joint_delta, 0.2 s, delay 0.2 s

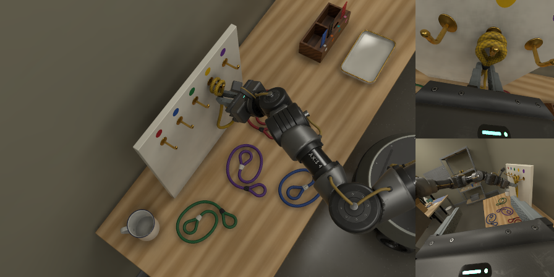R joints 44 42 -37 133 -39 0 -97, 430 -39 461, 16 98 -7, 98 -17 -10, 110. L joints 61 54 -66 95 -31 -35 -89, 713 369 295, 83 -9 -54, -11 -99 -2, 15. Torso joints 870. Camera 348 829 1327, 30 -29 -91, -86 -48 -13

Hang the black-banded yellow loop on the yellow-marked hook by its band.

L500501500502500500501525
